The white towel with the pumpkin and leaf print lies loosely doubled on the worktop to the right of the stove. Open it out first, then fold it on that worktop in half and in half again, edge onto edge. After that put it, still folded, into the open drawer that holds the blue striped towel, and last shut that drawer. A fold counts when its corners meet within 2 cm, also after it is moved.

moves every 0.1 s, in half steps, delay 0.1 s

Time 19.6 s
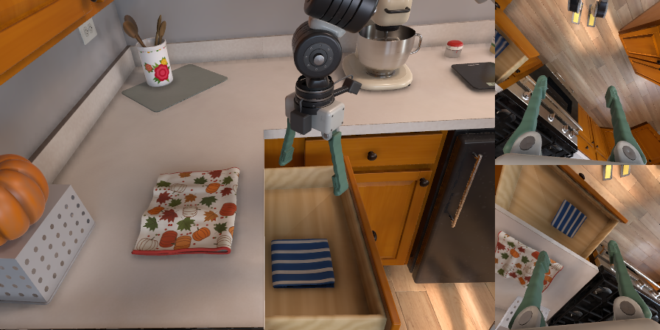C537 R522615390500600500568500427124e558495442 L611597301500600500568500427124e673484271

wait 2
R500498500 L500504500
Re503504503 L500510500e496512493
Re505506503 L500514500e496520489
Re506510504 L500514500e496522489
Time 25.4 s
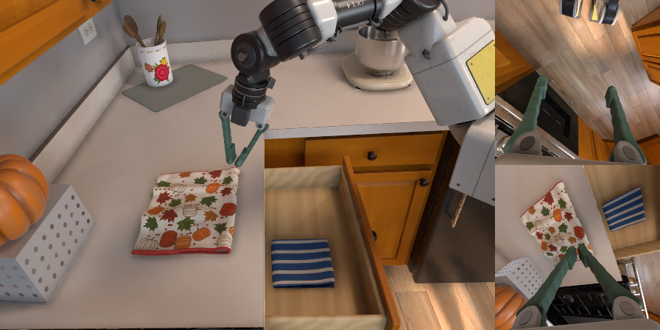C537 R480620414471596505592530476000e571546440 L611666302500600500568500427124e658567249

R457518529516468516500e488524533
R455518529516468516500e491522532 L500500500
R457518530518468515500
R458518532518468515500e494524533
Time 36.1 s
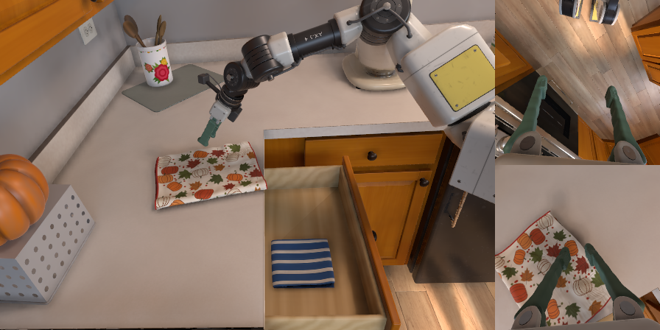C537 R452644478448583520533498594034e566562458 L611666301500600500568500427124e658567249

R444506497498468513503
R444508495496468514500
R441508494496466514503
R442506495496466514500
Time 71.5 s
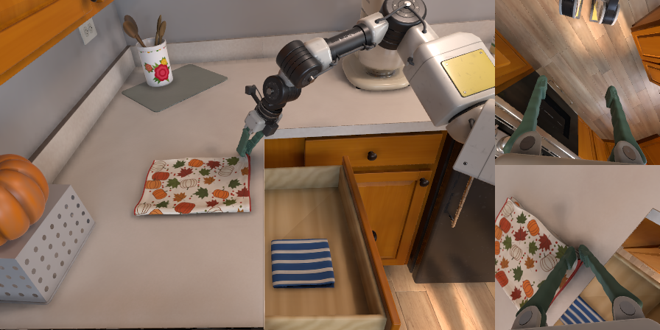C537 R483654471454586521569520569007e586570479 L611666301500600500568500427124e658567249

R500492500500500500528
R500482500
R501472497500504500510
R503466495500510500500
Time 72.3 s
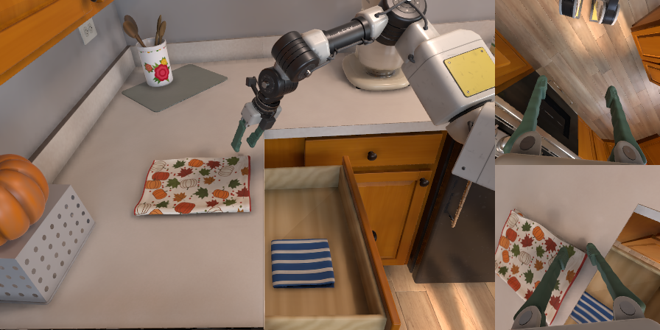C537 R483647469460587528580519557040e582565473 L611666301500600500568500427124e658567249

R504504486500534494503e458468442
R505502484500534494500e458474440
R503502484498536494504e459482444
R504502486498536494500e460484441
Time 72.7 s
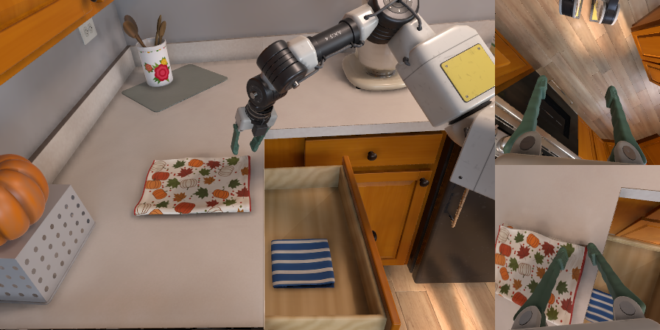C537 R484648466474589537594515530044e570559459 L611666301500600500568500427124e658567249

R506502486500534494500e463484436
R506502486500532494500e465484431
R504500486501530496500e470488440
R503502489499524496500e476498459
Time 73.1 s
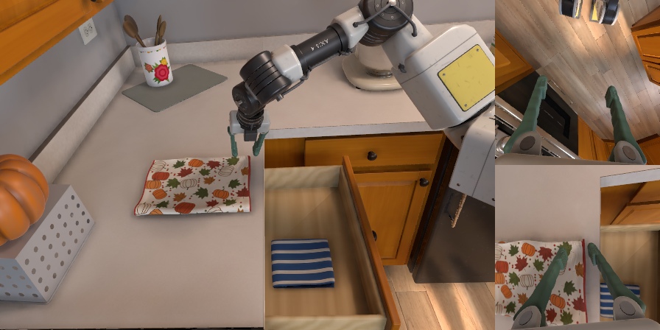C537 R485648463486590542599511509044e564556448 L611666301500600500568500427124e658567249

R502502493499514498500
hold
hold
hold
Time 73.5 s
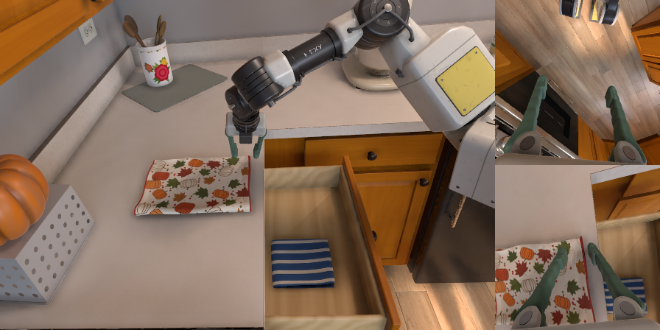C537 R485648462491590542599510500044e560556442 L611666301500600500568500427124e658567249

hold
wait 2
R499500503
hold
hold
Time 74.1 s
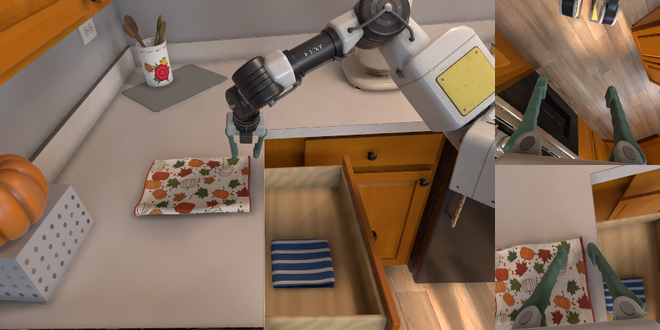C537 R485648462491590542599510500044e560556442 L611666301500600500568500427124e658567249

hold
R502514499
R501526497
R499536498
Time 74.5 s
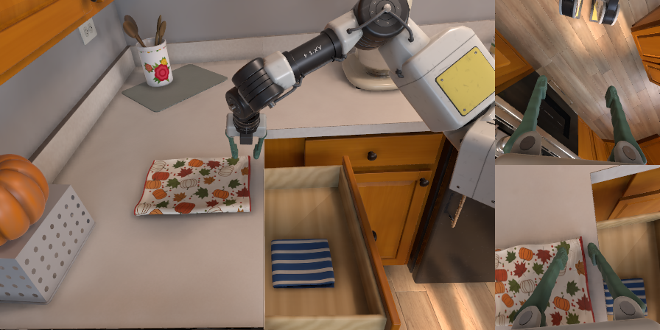C537 R485650462491590542600510500044e560556443 L611666301500600500568500427124e658567249

R499538498
R499528498
R497514499500500500488
R494506500
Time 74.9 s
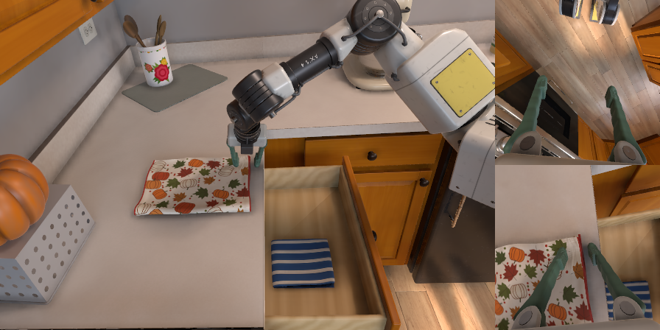C537 R485657461491590543600510500044e558560444 L611666301500600500568500427124e658567249

R490504501498500501475
R486504502
R486504502500500500490
R485506500502500499490
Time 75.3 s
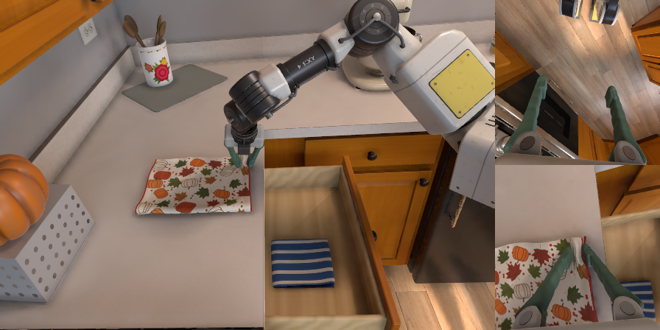C537 R483658462491590542599510500017e556561443 L611666301500600500568500427124e658567249

R485506500500500500492
R487506500500500500495
R492506501
R494506500
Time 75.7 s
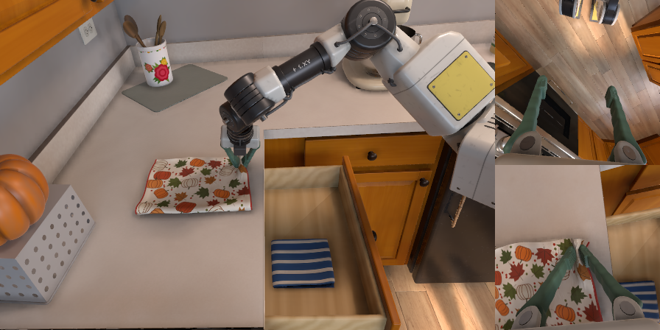C537 R480658462491590542599510500006e554562442 L611666301500600500568500427124e658567249

R496506501
hold
hold
R498496501
R494482502
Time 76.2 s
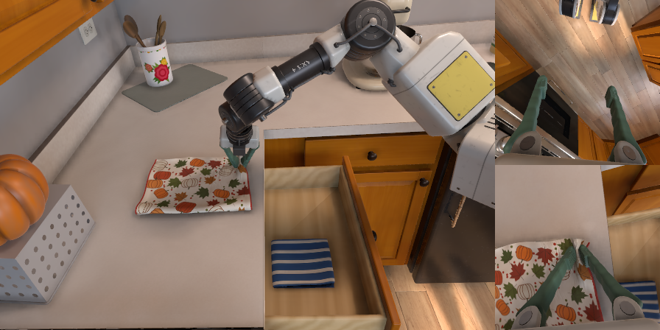C537 R480657462491590542599510500006e554562441 L611666301500600500568500427124e658567249

R485460500501498502500
R479442500501498504500
R477444501
R479460500501500504500
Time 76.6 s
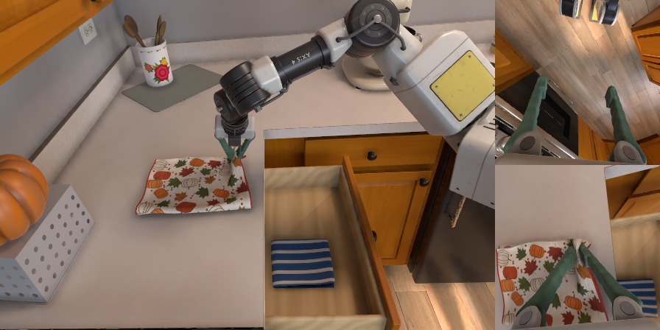C537 R476647462489590543599512501006e555558437 L611666301500600500568500427124e658567249

R487482500
hold
hold
hold
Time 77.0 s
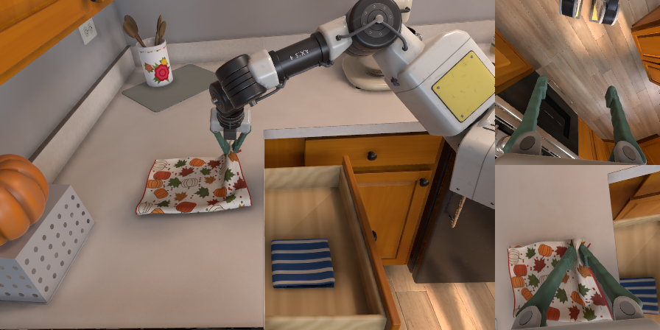C537 R475645462488590543599513501006e555558436 L611666301500600500568500427124e658567249

hold
hold
R499500498
hold
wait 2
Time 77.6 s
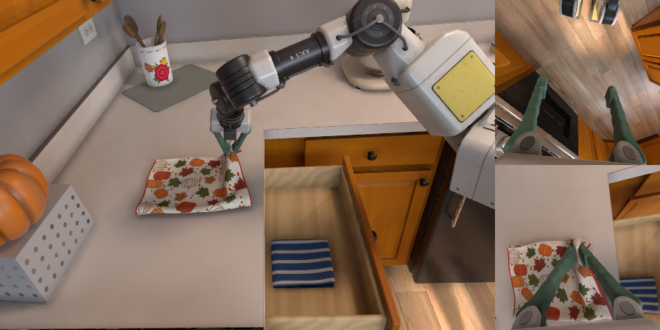C537 R475645462488590543599513501006e555558436 L611666301500600500568500427124e658567249

R482488502501498504500
R459476503504498507500
R433466500506496511500
R412466501505496515500
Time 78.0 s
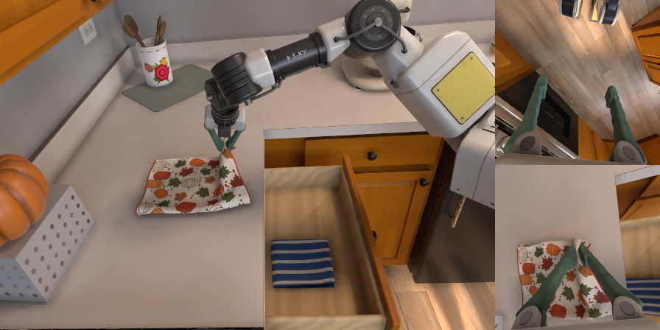C537 R467640462483588545598517503006e552559431 L611666301500600500568500427124e658567249

R398474503505494517500
R394486504508494518500
R392502503509494520500
R394518502507494521500
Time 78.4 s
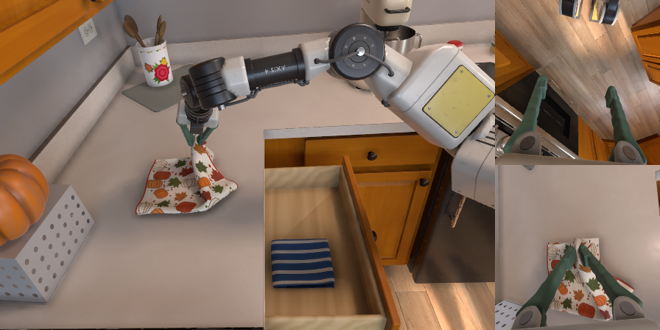C537 R447637463473584548596527507006e544565423 L611666301500600500568500427124e658567249

R401534504506494519500
R407546505506494519500
R424554505505496515500
R440554504504496513500
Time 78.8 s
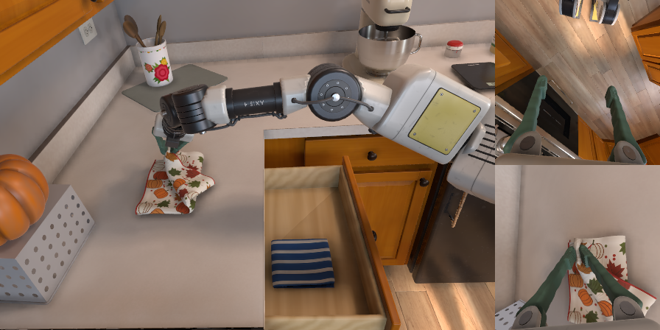C537 R425646464460577550591539512006e532586415 L611666301500600500568500427124e658567249

R459542503
R475530502500498506500
R488516502
hold
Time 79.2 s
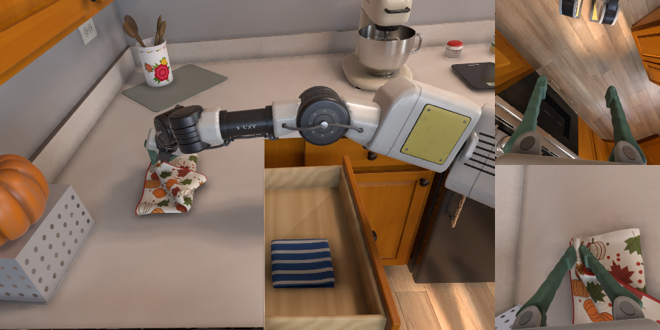C537 R419653464457575551589543514006e529594414 L611666301500600500568500427124e658567249

hold
hold
R498496501500500500506
R500492500500500500531
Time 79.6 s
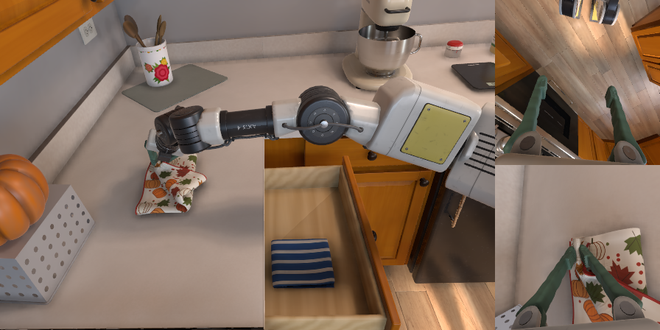C537 R419652465456574550589543514006e529594414 L611666301500600500568500427124e658567249

R500488500
R500484500501500502540
R500482500501500502532
R500482500501500504520
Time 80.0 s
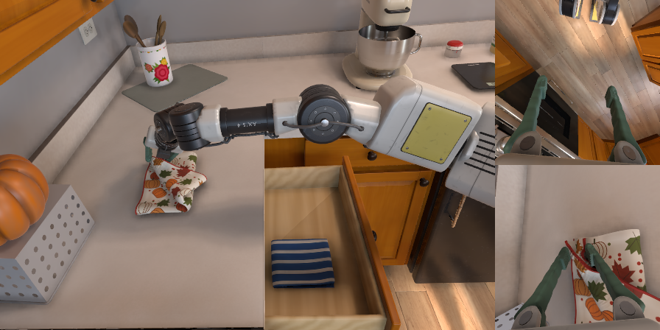C537 R419650464456574551589544514041e530593414 L611666301500600500568500427124e658567249

R500482500501500504500
R500486500499500504500
hold
R500498500
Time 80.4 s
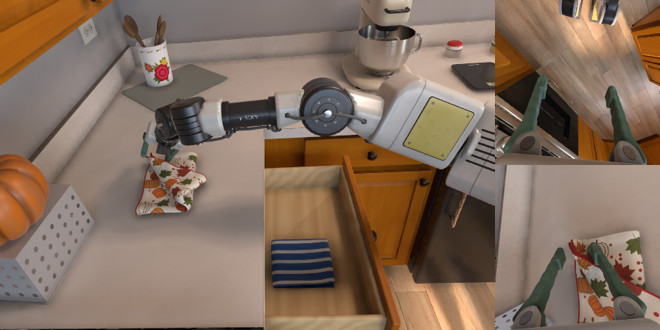C537 R419646465454573551588546514054e531589416 L611666301500600500568500427124e658567249

hold
R499500498
R502498499
R515490500
R531480498
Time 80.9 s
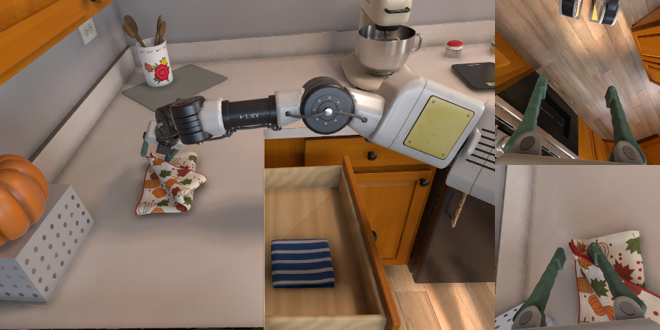C537 R420646464454573551588546514054e532586417 L611666301500600500568500427124e658567249

R553476487499496496500
R570480476499492490497e541428550
R580492460498488482500
R584506448497484476496
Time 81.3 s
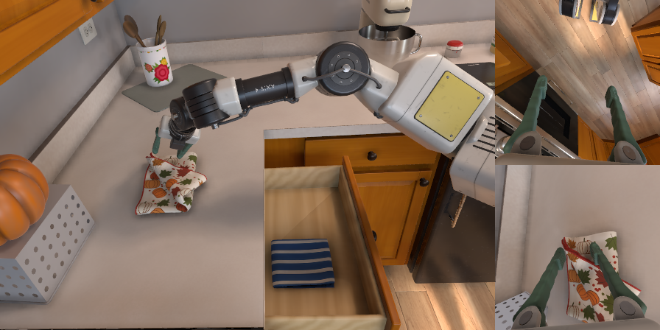C537 R434642459455576548589541519051e541571426 L611666301500600500568500427124e658567249

R587514443496482474500
R589512442494482475500
R575510451495486478500
R554508464496490482500
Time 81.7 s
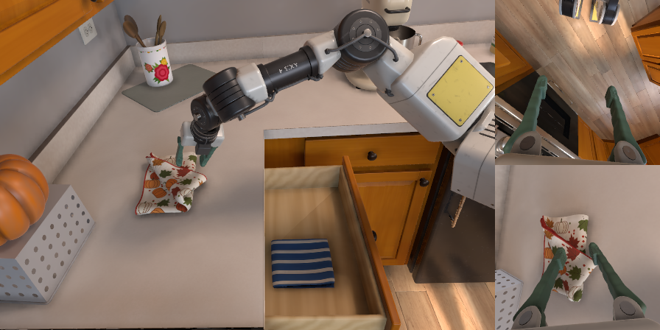C537 R451644447462584540592527530049e550562433 L611666301500600500568500427124e658567249

R529508480498494488500
R510504493498498494500
hold
hold
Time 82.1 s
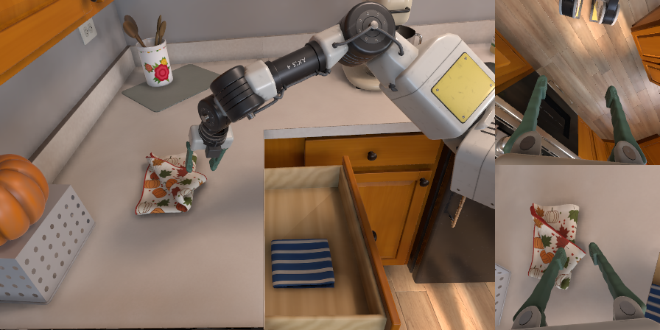C537 R455645444466586538592523532049e551561433 L611666301500600500568500427124e658567249

R498516501499500503500
R496530501499500504503
R494540502497500505500
R496540501
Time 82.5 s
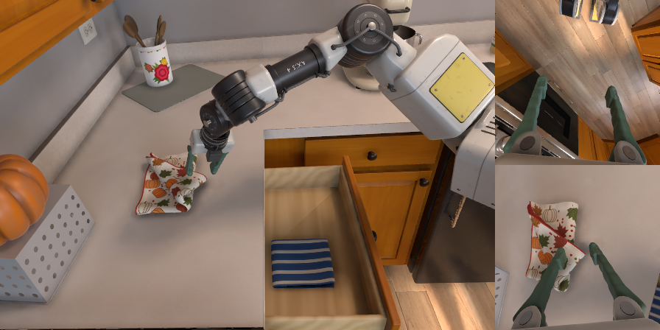C537 R454649444464585537592525532052e551562435 L611666301500600500568500427124e658567249

R498532501
R497520499500500500488
R495510497
R491502499500500500471
